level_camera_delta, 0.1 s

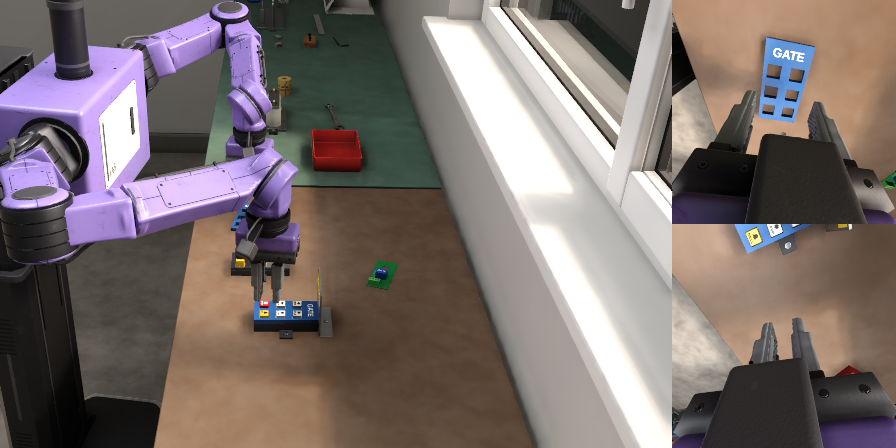R -75 788 1130, 0 100 0, 99 0 -12, 20. L -146 863 1612, 0 100 0, 99 0 -13, 60. Base. Camera 931, 2 50 86, 100 -5 0

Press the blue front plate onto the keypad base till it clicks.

R500500500500500500500 L499538500500500500520 B500500500
